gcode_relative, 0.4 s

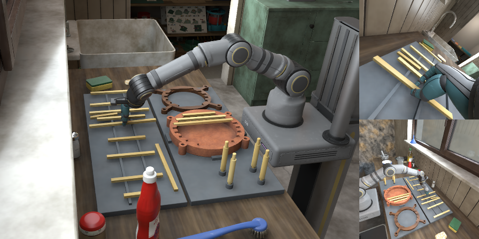R 630 -70 42, 15 0 -99, 0 -100 0, 1, tips 12 29 104, 13 50 105, 5 37 59. Base. Camera 793 1138 779, -25 -82 -51, -97 25 6

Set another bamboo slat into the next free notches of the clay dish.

G91 G1 X-30.9 Y10.0 Z39.1 A-1.9 B0.0 C0.0 S0.2
M100 (middle) 0.0 0.1 -1.3
